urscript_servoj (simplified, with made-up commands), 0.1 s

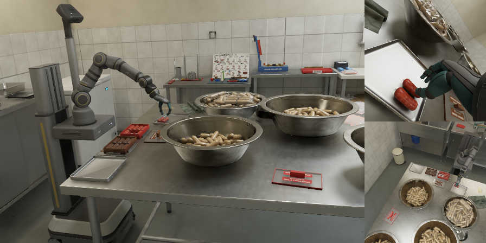R joints -42 31 -46 98 29 24 -7, 583 29 920, 1 -1 -100, 99 -16 1, 25, tips 12 21 105, 18 58 106, 3 58 105. Torso joints 494. Base. Camera 1143 -1673 1433, -25 92 -30, 97 24 -6
servoj([-0.7287, 0.5372, -0.8088, 1.7185, 0.5083, 0.4238, -0.1174])
rq_move(177)
set_thumb([0.012, 0.021, 0.105])
set_index([0.018, 0.058, 0.106])
set_middle([0.003, 0.058, 0.105])
set_torso([0.494])
set_base([0.000, 0.000, 0.0000])

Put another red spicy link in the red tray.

servoj([-0.6925, 0.5692, -0.7642, 1.7392, 0.5451, 0.3681, -0.1250])
rq_move(176)
set_thumb([0.013, 0.021, 0.105])
set_base([0.000, 0.000, -0.0001])
